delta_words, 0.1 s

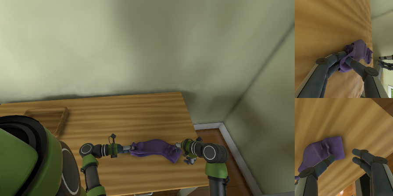R 188 746 277, -11 99 10, 71 15 -69, 41, tips 0 -29 145, 12 28 147, -12 28 147. L -96 798 336, 73 62 30, 67 -73 -13, 0, tips 0 10 145, 12 -3 147, -12 -3 146. Base. Head 21 47. Camera 1566, 0 73 68, 100 0 0

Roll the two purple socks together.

R left 1 down 4 away 1 tipaway 0t500499500i500500500m500500500 L right 0t500474485i500521488m500518489 B500500500 E500501
